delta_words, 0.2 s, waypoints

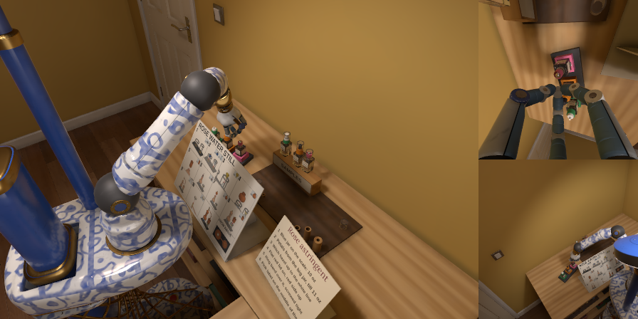R -48 811 1050, 19 95 25, -98 21 -5, 9, tips 0 -13 146, 10 6 146, -11 6 146. Base. Camera 978, -3 68 74, 100 4 0

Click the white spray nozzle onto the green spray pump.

R left 40 up 1 away 47 tipnear 4 ccw 5 tipleft 3 close 9t500514492i482490488m518491489 B500500500
